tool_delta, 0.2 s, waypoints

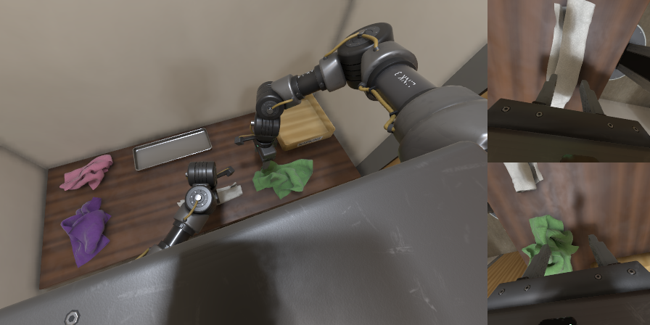R 67 718 392, -1 100 0, -33 0 94, 70. L -118 762 250, -1 100 0, 33 0 -95, 42. Base. Camera 820, 0 89 46, 100 0 0

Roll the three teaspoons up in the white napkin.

R500500500 L499506509500501500500
